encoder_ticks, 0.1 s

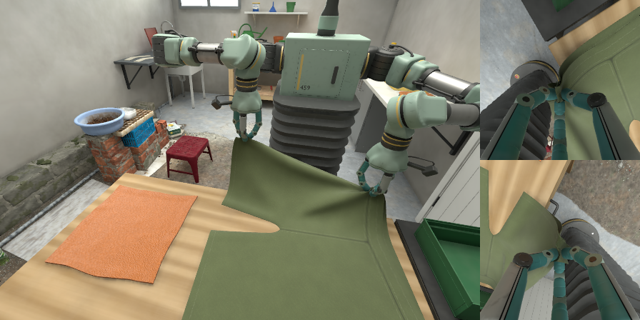R joints 101 51 -91 131 -116 111 44, 369 -214 1024, -1 0 -100, -100 0 1, 5, tips 0 -10 145, 9 5 147, -9 4 146. L joints 81 41 -84 118 -134 115 38, 432 174 934, 0 1 -100, 100 1 0, 6, tips 0 10 145, 9 -6 145, -11 -7 145. Torso joints 378. Base. Camera 977 -88 1358, -80 -19 -57, -23 97 1
3197,2631,1017,3540,732,3313,2544,5,0,-10,145,9,5,147,-9,4,146,2967,2517,1097,3386,521,3357,2481,6,0,10,145,9,-6,145,-11,-7,145,378,0,0,2048

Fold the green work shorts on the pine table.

3236,2608,1012,3453,749,3337,2465,39,0,19,125,-28,-16,110,27,-15,111,2983,2513,1100,3367,532,3365,2467,33,0,-19,124,-25,14,113,23,13,113,378,0,0,2048
